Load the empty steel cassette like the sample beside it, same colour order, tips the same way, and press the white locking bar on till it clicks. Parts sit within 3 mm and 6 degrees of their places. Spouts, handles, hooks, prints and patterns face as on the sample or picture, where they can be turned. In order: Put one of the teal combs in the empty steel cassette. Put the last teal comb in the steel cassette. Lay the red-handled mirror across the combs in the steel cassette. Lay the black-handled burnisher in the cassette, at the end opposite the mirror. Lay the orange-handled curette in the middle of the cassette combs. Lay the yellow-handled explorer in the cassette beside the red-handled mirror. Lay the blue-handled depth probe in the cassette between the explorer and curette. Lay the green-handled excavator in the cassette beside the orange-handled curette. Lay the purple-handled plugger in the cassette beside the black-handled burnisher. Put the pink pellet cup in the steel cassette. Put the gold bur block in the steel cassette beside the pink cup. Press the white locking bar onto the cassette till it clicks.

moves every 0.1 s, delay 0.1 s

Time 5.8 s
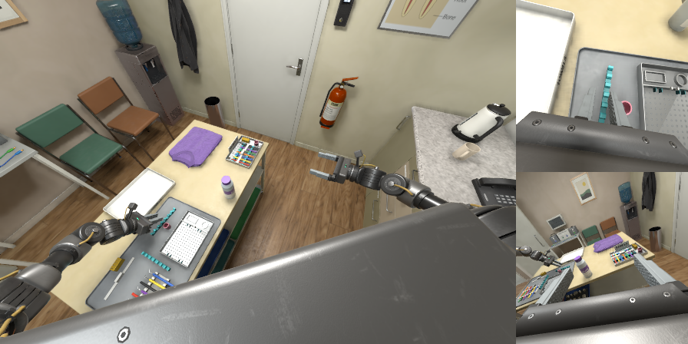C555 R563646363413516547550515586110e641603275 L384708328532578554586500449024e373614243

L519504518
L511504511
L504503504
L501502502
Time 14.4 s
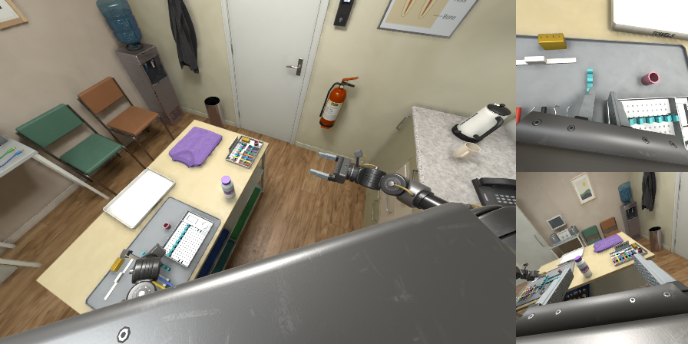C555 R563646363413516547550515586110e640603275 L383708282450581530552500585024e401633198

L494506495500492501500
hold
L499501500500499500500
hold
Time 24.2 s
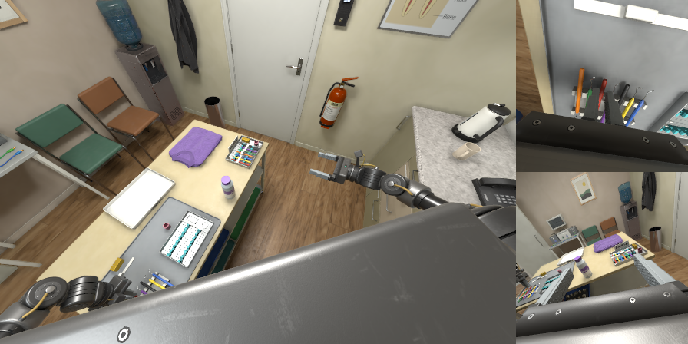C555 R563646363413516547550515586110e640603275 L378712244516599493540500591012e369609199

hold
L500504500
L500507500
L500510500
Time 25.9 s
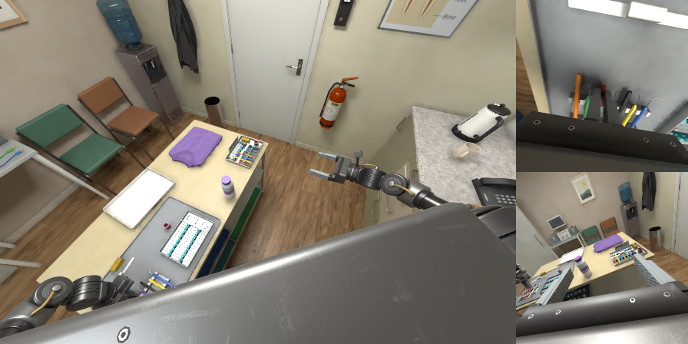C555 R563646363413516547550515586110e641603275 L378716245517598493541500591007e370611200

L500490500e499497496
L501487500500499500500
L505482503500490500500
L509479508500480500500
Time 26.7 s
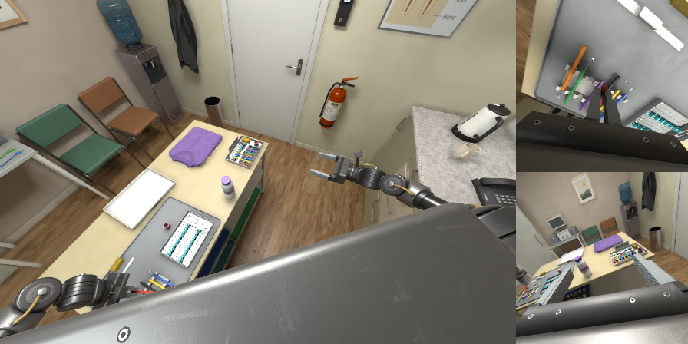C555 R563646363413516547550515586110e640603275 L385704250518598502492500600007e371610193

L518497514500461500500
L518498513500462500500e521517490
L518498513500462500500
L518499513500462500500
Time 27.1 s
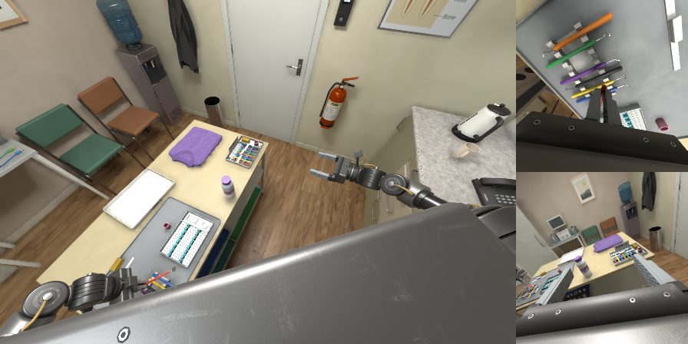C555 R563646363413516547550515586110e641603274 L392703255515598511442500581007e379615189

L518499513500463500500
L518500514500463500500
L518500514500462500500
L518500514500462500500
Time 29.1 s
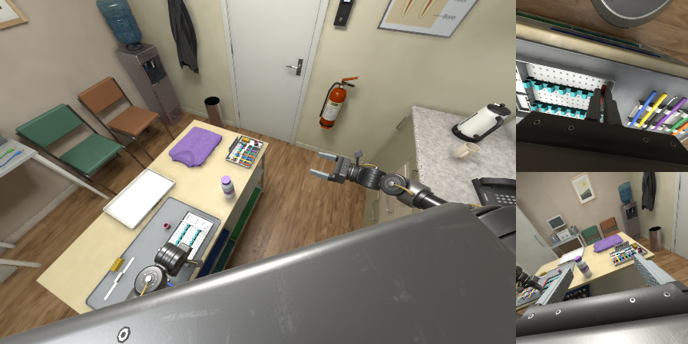C555 R563646363413516547550515586110e640603275 L421712277483598507460500408007e413638200

hold
hold
hold
L500501500
L501503500
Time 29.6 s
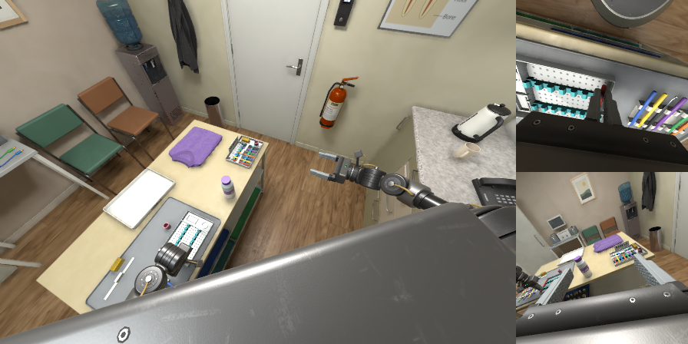C555 R563646363413516547550515586110e640603275 L421712277483598507460500408007e413638200

L500505500
L500506500
L500506500
L500505499
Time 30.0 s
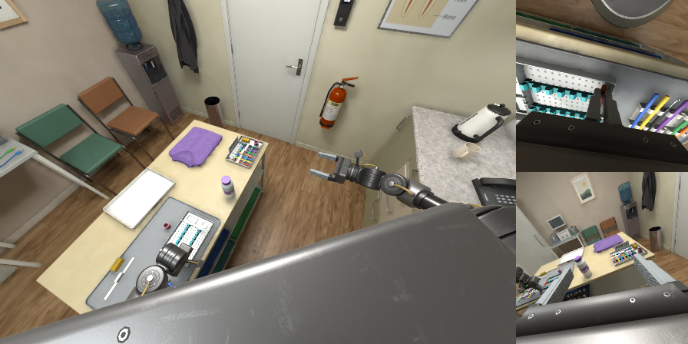C555 R563646363413516547550515586110e641603275 L421714277483598507460500408007e412638201

L500503500
L501502501500500499510
L501501501500500499505
hold
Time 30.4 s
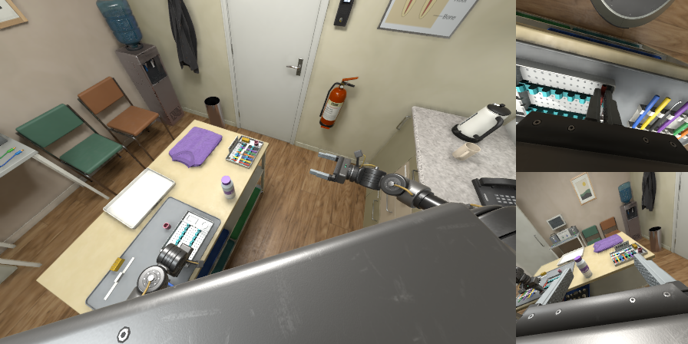C555 R563646363413516547550515586110e641603275 L422715277484598507460500408011e413638201

hold
hold
hold
L500498499
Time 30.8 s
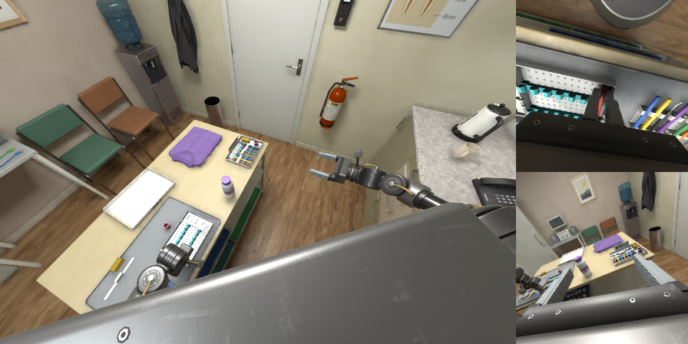C555 R563646363413516547550515586110e640603275 L422715277484598507460500408012e413638201

L500496500
L500492500
L499489499500499500500
L495488497500490500500
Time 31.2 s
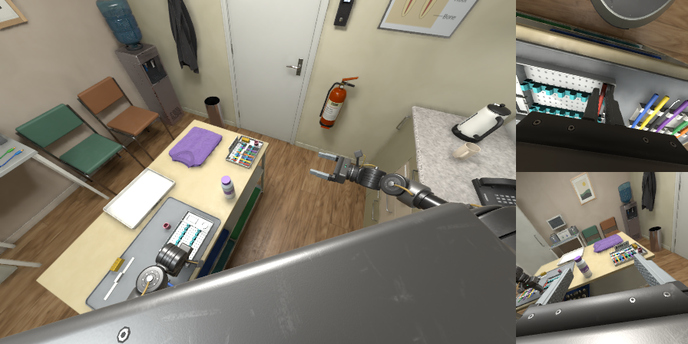C555 R563646363413516547550515586110e640603274 L421712277484598507460500408012e414638200

L491488495500480499500
L487490493500471499500
L485493492500466498500
L484496491500463498500
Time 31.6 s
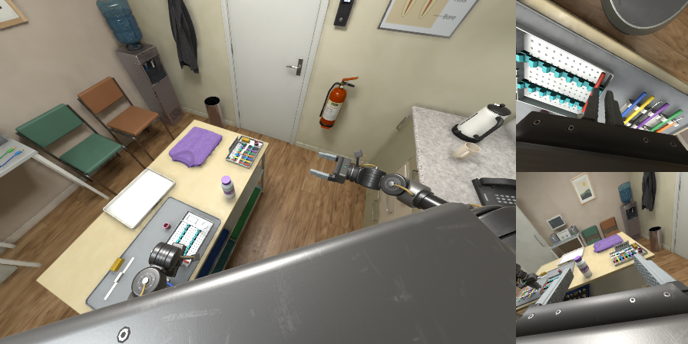C555 R563646363413516547550515586110e640603275 L417708274484599501495501400012e422639197

L484497491500462498500
L483497491500462499500
L483498491500463498500
L483499491501463498500
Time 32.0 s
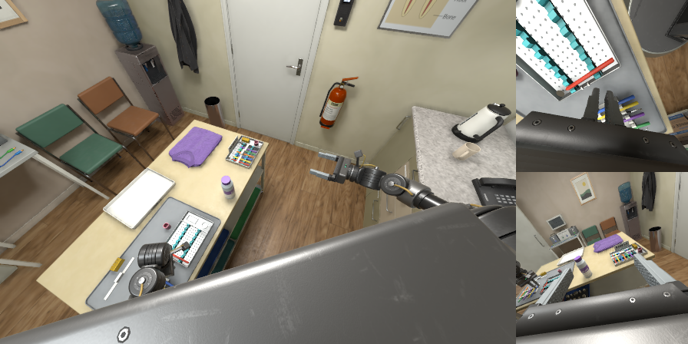C555 R563646363413516547550515586110e640603275 L410707270489599494547500412012e432641198

L484499492501463499500
L484499492501463500500
L484500491502463499500
L483501491502463499500
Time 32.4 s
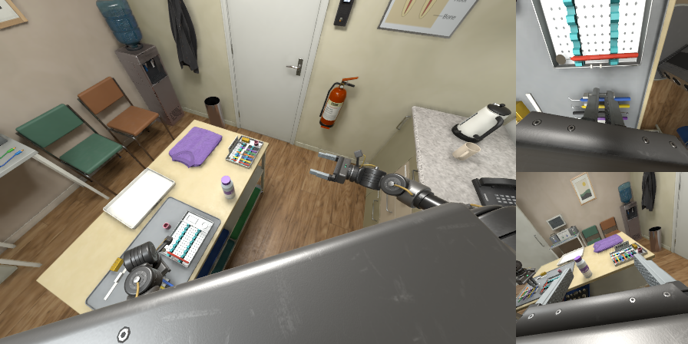C555 R563646363413516547550515586110e640603274 L404707267495600492585500448012e438642201

L484501491502463499500
L484500491502463500500
L484501491502463500500
L483501491501463501500
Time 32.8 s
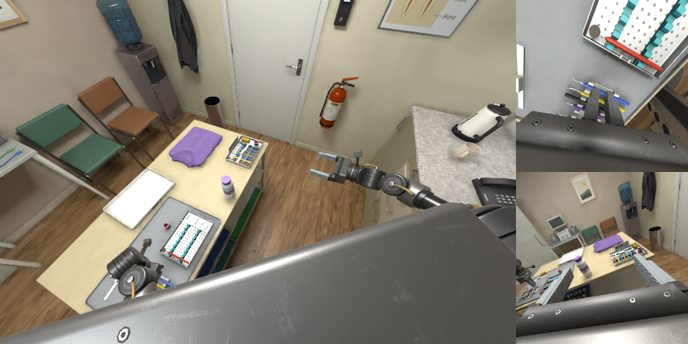C555 R563646363413516547550515586110e640603274 L397707263500600494600500497012e443643206

L483502491501463501500
L483502491502463501500
L484503491502463501500e509501513
L484504491501463501500
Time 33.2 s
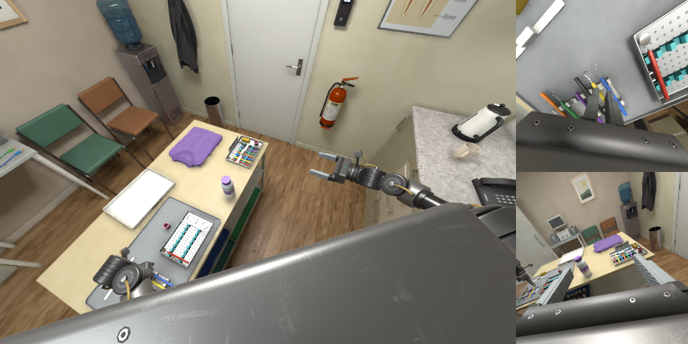C555 R563646363413516547550515586110e641603274 L391708259502600497588500548012e446643212

L484504491501463502500
L484505491501464502500
L486506492501467502500
L489506494501476502500
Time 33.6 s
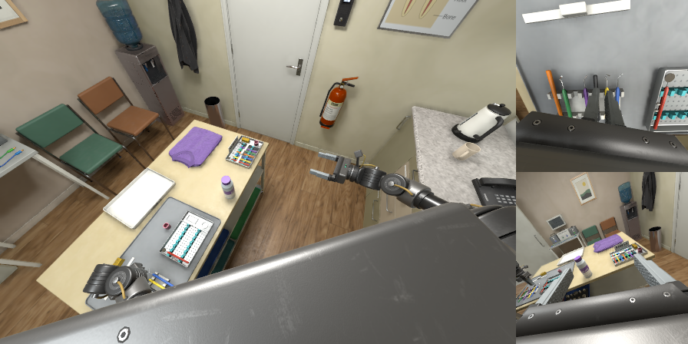C555 R563646363413516547550515586110e641603275 L384710256501600500553500585012e447644219

L494506496500485501500
L497504498500493501500
L498502499
L499501500500500500500
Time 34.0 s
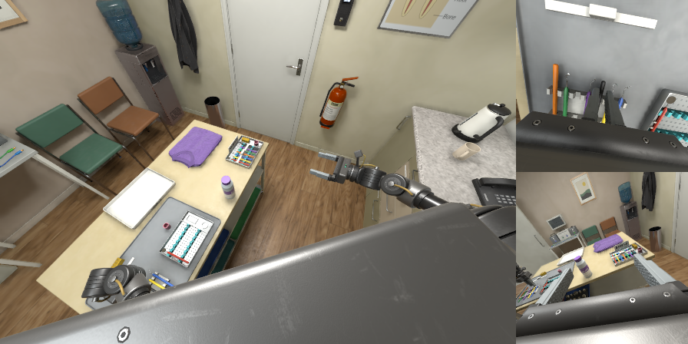C555 R563646363413516547550515586110e640603274 L382712255500600500541500591012e448644222

hold
hold
hold
L499503500500499500500
L499507499
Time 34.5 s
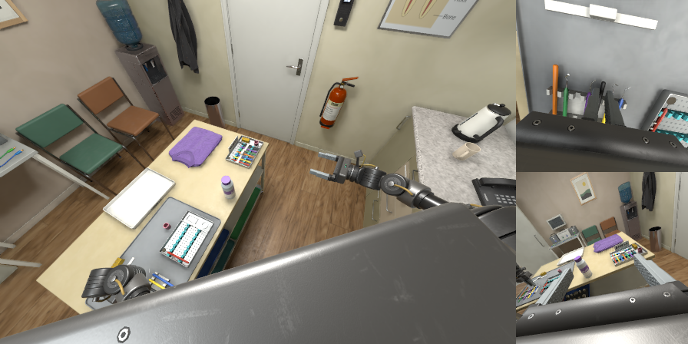C555 R563646363413516547550515586110e641603274 L382712255500600500541500591012e447644223

L500509500500499500500
L500509500
L500506500
L500503500
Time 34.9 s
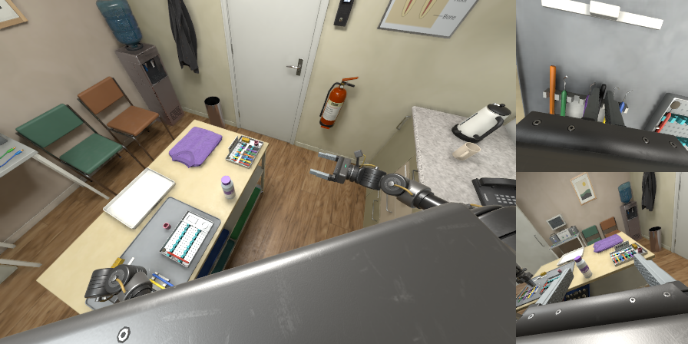C555 R563646363413516547550515586110e640603274 L382716255500600500539500592012e448643226

hold
L500501500
L500500500500500500488
L500500500
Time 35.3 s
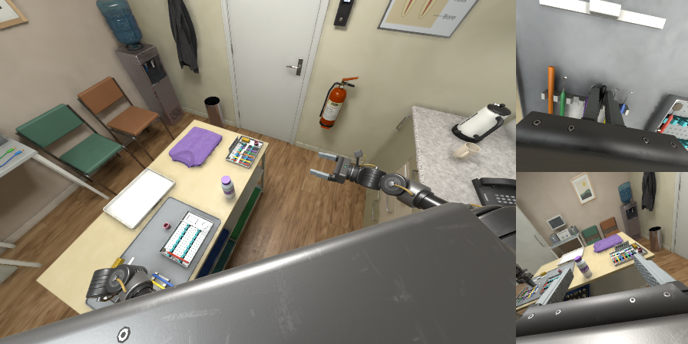C555 R563646363413516547550515586110e640603275 L382716255500600500540500592012e448643227

hold
hold
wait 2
L500498500
L500494500
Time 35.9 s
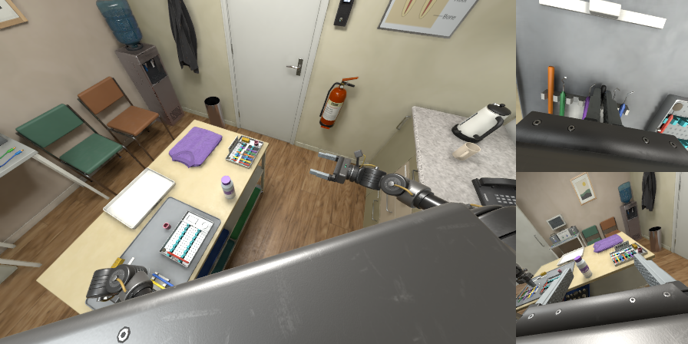C555 R563646363413516547550515586110e640603274 L382716255500600500540500592007e448643226

L500490500
L501487501500502500500
L505482505500510500500
L511479511500520500500
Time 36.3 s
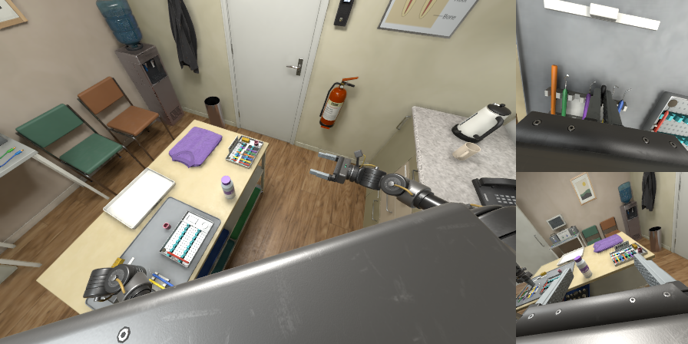C555 R563646363413516547550515586110e640603274 L383712255500600500542500591007e447644220

L518481516500529500500
L521485519500534499500
L522490521500537499500
L522494522500538499500
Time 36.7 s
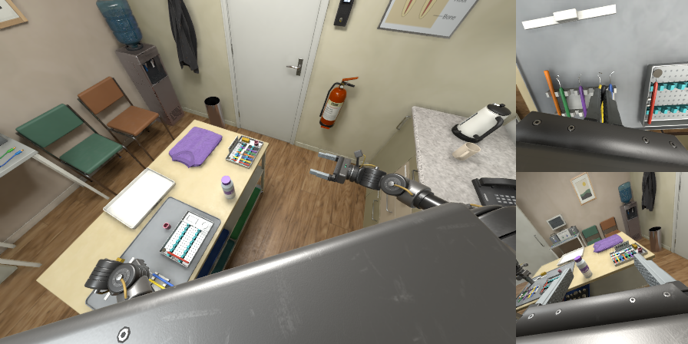C555 R563646363413516547550515586110e640603275 L389704262500600499574501567007e443643211

L522496522500538500500
L522497522501538500500
L522498521501538499500
L522499521500538499500
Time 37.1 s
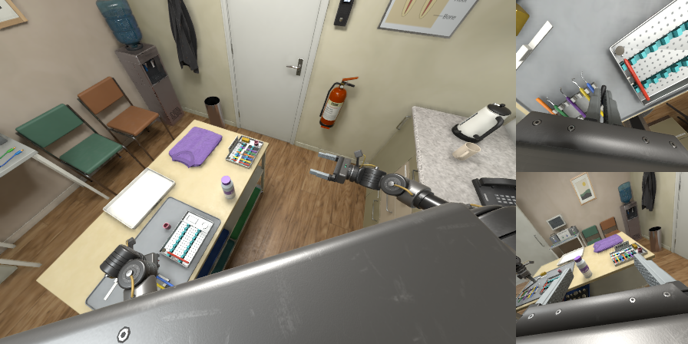C555 R563646363413516547550515586110e641603275 L398703271499600500598501519007e442643209

L522499521500538500500
L521499521500537500500
L522500521501537499500
L522500521500537499500
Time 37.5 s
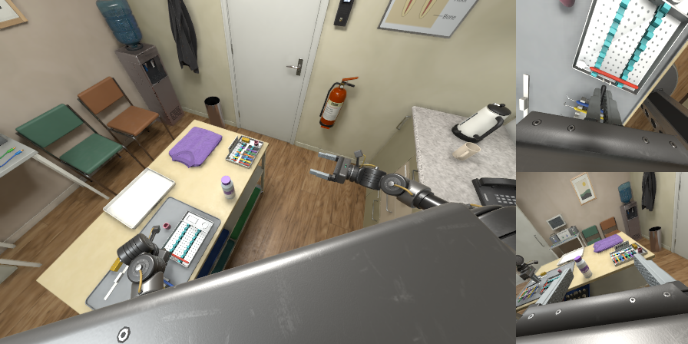C555 R563646363413516547550515586110e640603274 L407703279499600500594501467007e440643210

L522500522500537500500
L521500522500537500500
L521501521501538499500
L522501521501538499500
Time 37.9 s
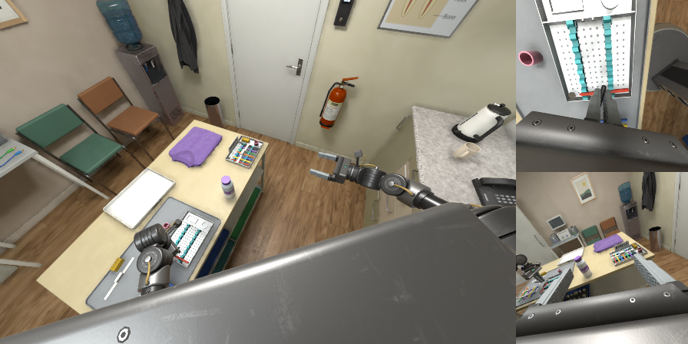C555 R563646363413516547550515586110e640603274 L416703288499600500564500423007e439644215

L522502520500537500500
L522503521500537500500
L521503521500537500500
L522505521500537499500
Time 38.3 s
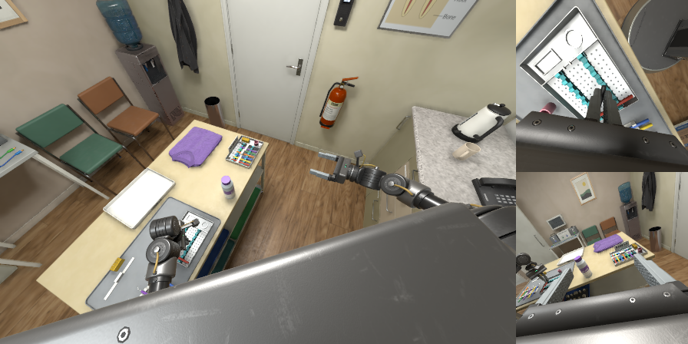C555 R563646363413516547550515586110e640603275 L425704296500600500516500401007e439644221

L521510520500535499500
L520516519500533499500
L514516513500524500500
L508513508500514500500e493499511
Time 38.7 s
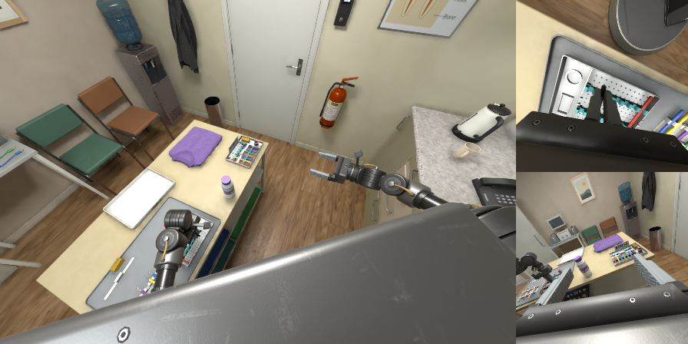C555 R563646363413516547550515586110e640603274 L433709304500600500468500405007e438644228

L503508504501506500500e494499506
hold
L500501500500501499500
hold
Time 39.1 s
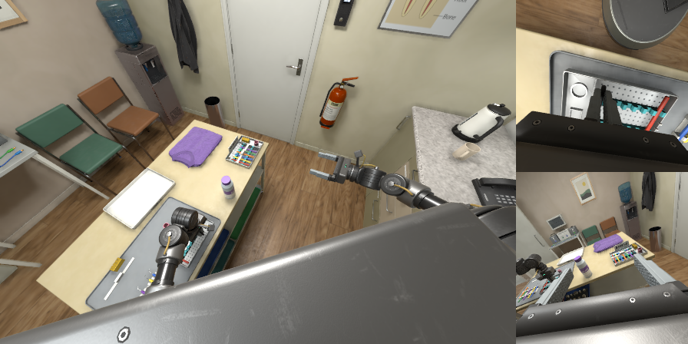C555 R563646363413516547550515586110e641603274 L435712306500600500460500408007e436644230

L500500500500500500500
hold
hold
L500501499
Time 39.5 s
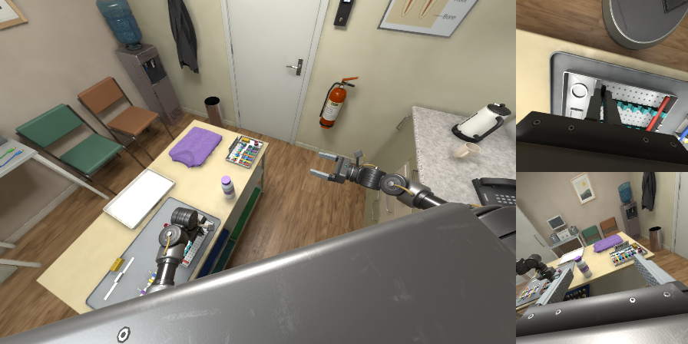C555 R563646363413516547550515586110e640603274 L435712306500600500460500408007e436644230

L500503499500500501500
L500505499
L499506500
L500506500
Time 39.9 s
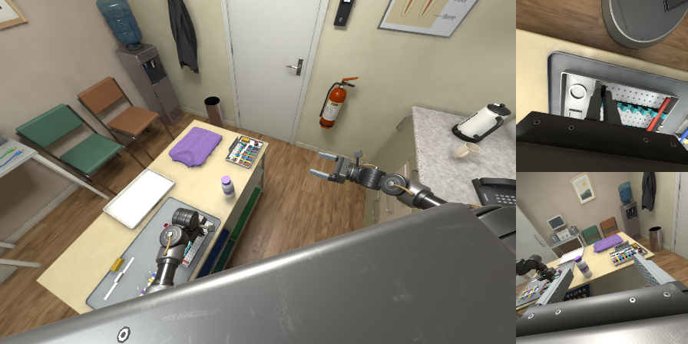C555 R563646363413516547550515586110e640603274 L435714306499600500460500408007e435644230

L500505500
L500503500
L500501500500500500510
L500501500500500500505
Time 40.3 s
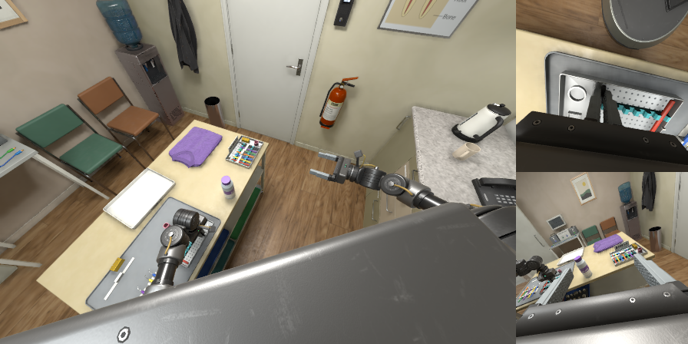C555 R563646363413516547550515586110e640603274 L435715306499600500460500408007e435644230

hold
hold
hold
hold
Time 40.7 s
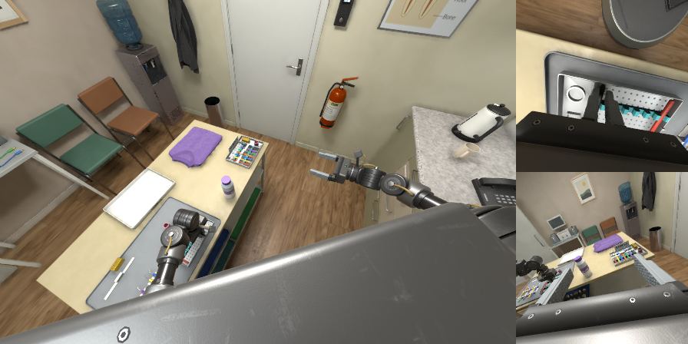C555 R563646363413516547550515586110e640603274 L435715306499600500460500408012e435643230

hold
hold
hold
Le505501499
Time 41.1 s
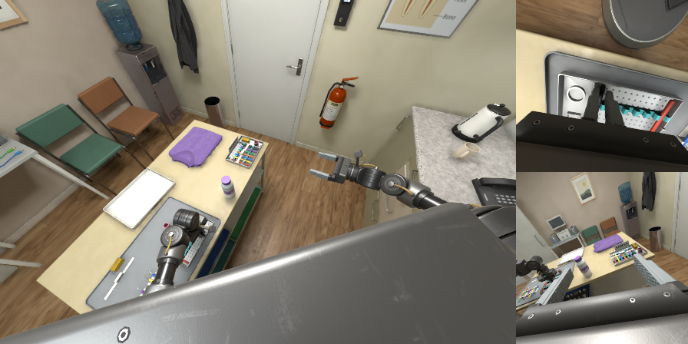C555 R563646363413516547550515586110e640603275 L435715306499600500460500408012e435644230

hold
Le510501499
L500500500500500500500
L501499499e509500500
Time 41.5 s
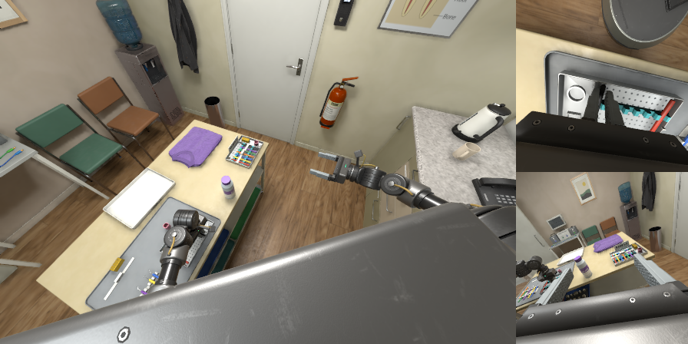C555 R563646363413516547550515586110e641603275 L435715306500600500460500408012e438644230

L500498500
L501495499
L499492500
L497489496
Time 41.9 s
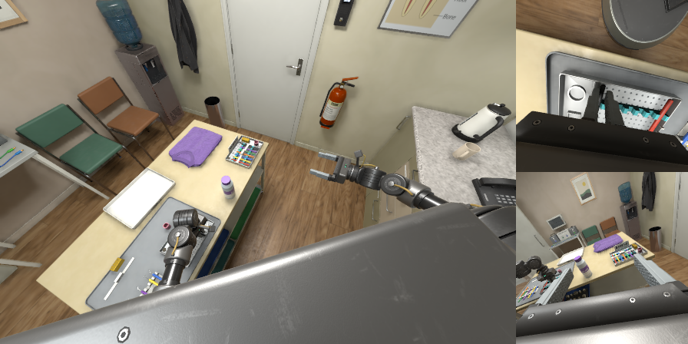C555 R563646363413516547550515586110e640603274 L435713306500600500460500408012e439644229

L489488485499500499500
L481487472499500498500
L474489461499500497500
L470491455499500497500
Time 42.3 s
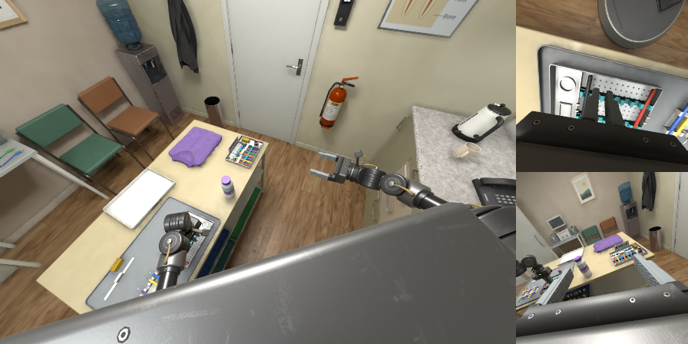C555 R563646363413516547550515586110e640603274 L428708296502600499460500408012e441644220

L468494453498500498500
L467495453498500498500
L467497453498500497500
L467498453499501497500
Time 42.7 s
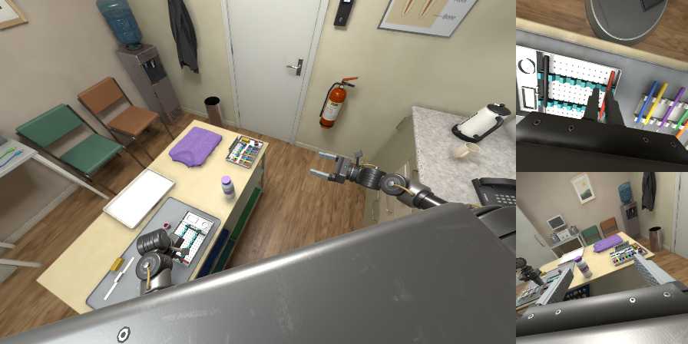C555 R563646363413516547550515586110e640603275 L415706277506600498460500408012e450643211

L468500453499501498500
L468501452498500498500
L467502453498500497500e506499503
L467503454498500497500e498501503
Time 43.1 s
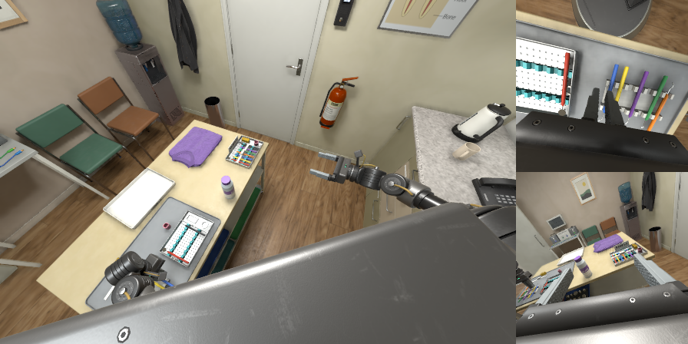C555 R563646363413516547550515586110e640603275 L402706258510599496459501409012e456642211

L467505454498500498500
L467506455498500498500
L468507456498501498500
L472509460499501498500
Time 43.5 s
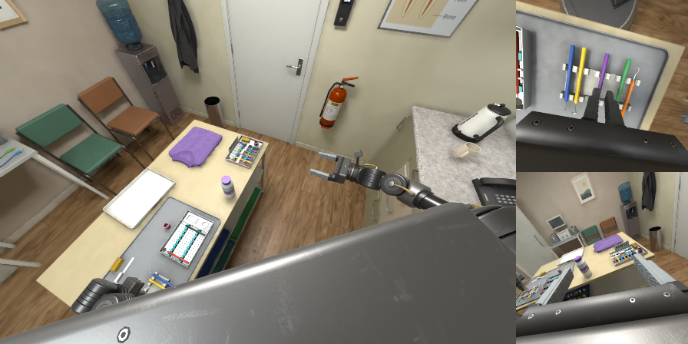C555 R563646363413516547550515586110e640603275 L389708239514599494459500409012e453643214

L480509472499500498500
L488508485
L494505494
L497502497
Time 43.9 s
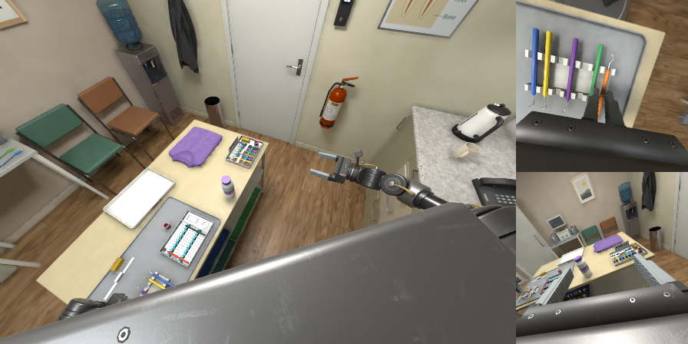C555 R563646363413516547550515586110e641603275 L384711231516598493459500409012e449643216

hold
hold
L500501500
hold
hold
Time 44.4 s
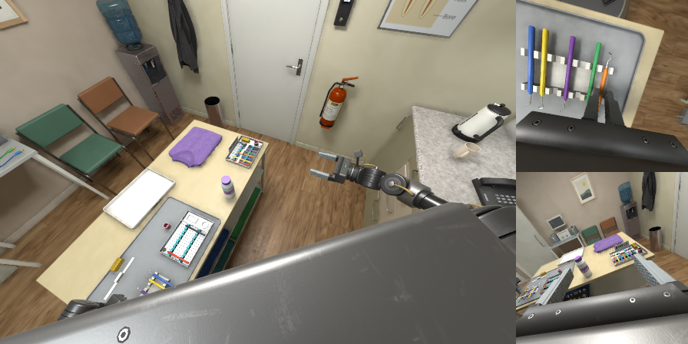C555 R563646363413516547550515586110e641603275 L383711230516599493459500409012e449643215

hold
L501503501
L501507501
L501510501
L500510500
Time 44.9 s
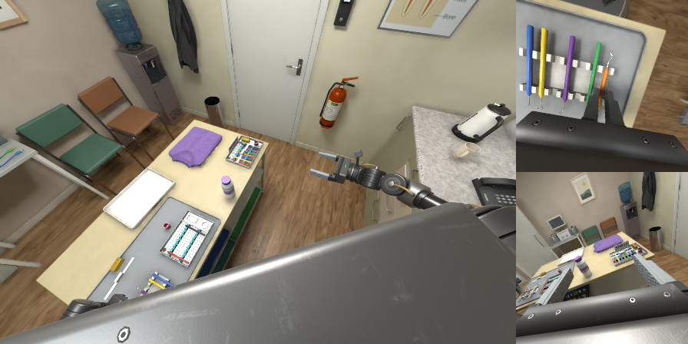C555 R563646363413516547550515586110e640603275 L383713230516599493459500409012e449643216

L500507500
L500504500
hold
hold
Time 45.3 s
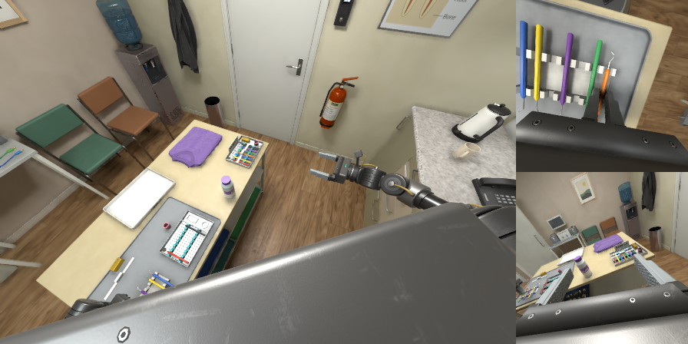C555 R563646363413516547550515586110e641603275 L384716231516599493459500409012e448643216

hold
L500500500500501500488
hold
hold
hold
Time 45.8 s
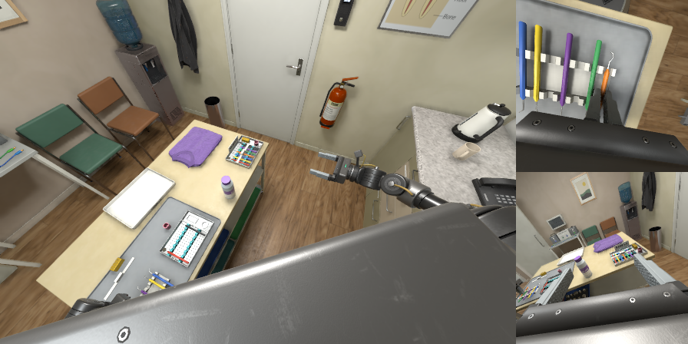C555 R563646363413516547550515586110e641603274 L384716231516599493458500409007e448643216

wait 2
L500497499
L500494499
L500491500
L500487502500501500500
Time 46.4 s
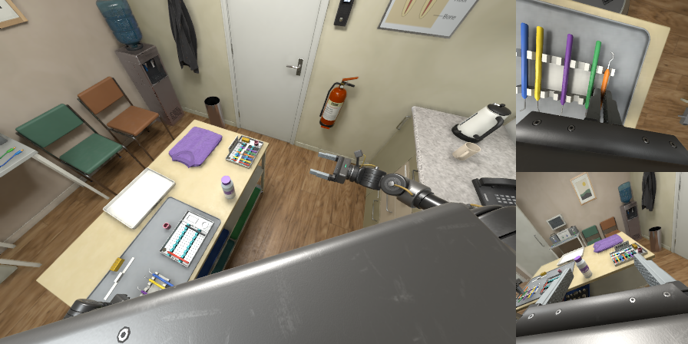C555 R563646363413516547550515586110e641603275 L384714230515599493458500409007e449643215

L504482507500509499500
L507479514500520499500
L510481521500529500500
L512484525500534500500
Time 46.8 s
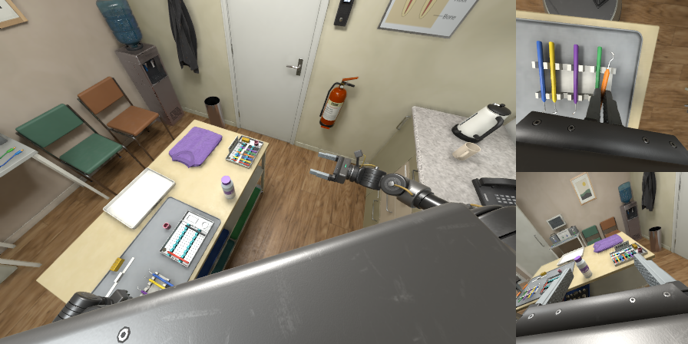C555 R563646363413516547550515586110e641603274 L386706235514598489438500422007e450643212

L513490528500537500500
L513494528500538500500
L513497528500538500500
L513498527501537499500
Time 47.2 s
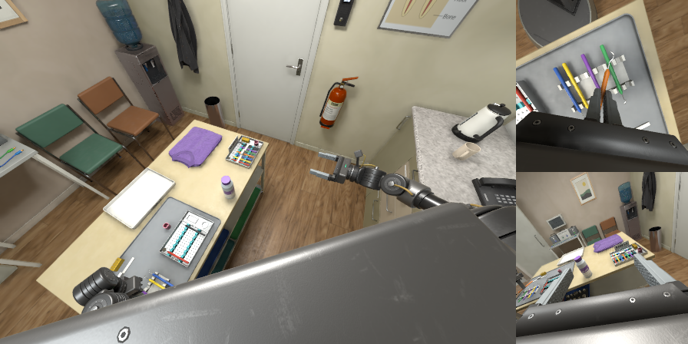C555 R563646363413516547550515586110e640603274 L391703247506598483407499463007e448643207

L513498528501537499500
L513499528500537499500
L513499528500537500500
L513500527500537500500
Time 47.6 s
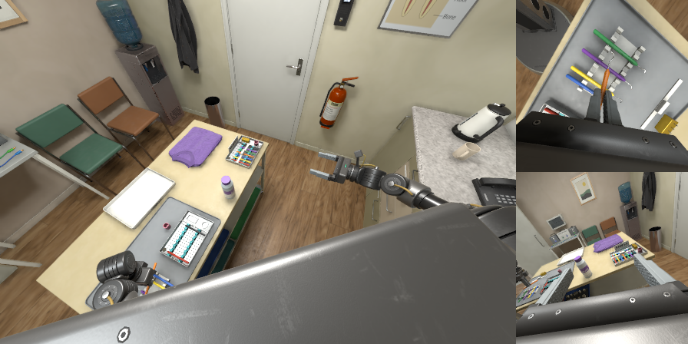C555 R563646363413516547550515586110e640603274 L397703258497598482401500515007e442643205

L513500527501537500500
L513500528501537499500
L513500528500537499500
L513500528500537500500
